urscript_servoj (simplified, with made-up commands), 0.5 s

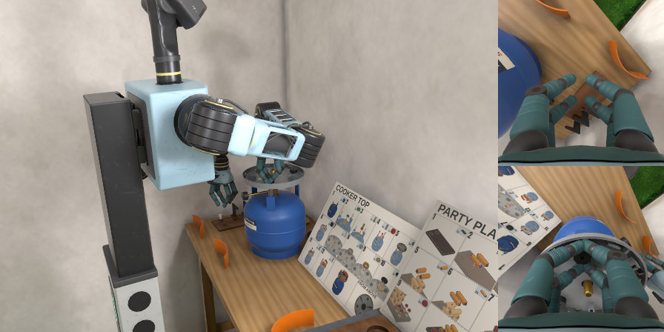R joints 69 -7 -80 80 -113 98 127, 386 123 993, 0 0 -100, -73 69 0, 0, tips 19 -1 127, 19 6 133, -19 6 132, -19 0 128. L joints -25 29 12 121 31 -98 -50, 302 360 846, -1 0 -100, -57 82 0, 12, tips 18 14 131, 19 -14 131, -19 -14 131, -19 14 131. Torso joints 789. Base. Camera -208 -1041 1466, 39 87 -31, 90 -42 -5
right: servoj([1.2025, -0.1158, -1.4016, 1.3998, -1.9729, 1.7027, 2.2126])
right: rq_move(255)
right: set_thumb([0.019, -0.001, 0.127])
right: set_index([0.019, 0.006, 0.133])
right: set_middle([-0.019, 0.006, 0.132])
right: set_ring([-0.019, 0.000, 0.128])
left: servoj([-0.4307, 0.5018, 0.2077, 2.1145, 0.5459, -1.7133, -0.8741])
left: rq_move(228)
left: set_thumb([0.018, 0.014, 0.131])
left: set_index([0.019, -0.014, 0.131])
left: set_middle([-0.019, -0.014, 0.131])
left: set_ring([-0.019, 0.014, 0.131])
set_torso([0.789])
set_base([0.000, 0.000, 0.0000])

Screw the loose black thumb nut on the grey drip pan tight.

right: servoj([1.1649, -0.1285, -1.3673, 1.3923, -2.0196, 1.7328, 2.6533])
right: set_thumb([0.018, 0.022, 0.111])
right: set_index([0.019, -0.038, 0.092])
right: set_middle([-0.019, -0.037, 0.092])
right: set_ring([-0.019, 0.035, 0.095])
left: servoj([-0.4297, 0.5022, 0.2080, 2.1112, 0.5468, -1.7118, -0.8759])
left: rq_move(229)
set_base([0.000, 0.000, -0.0002])
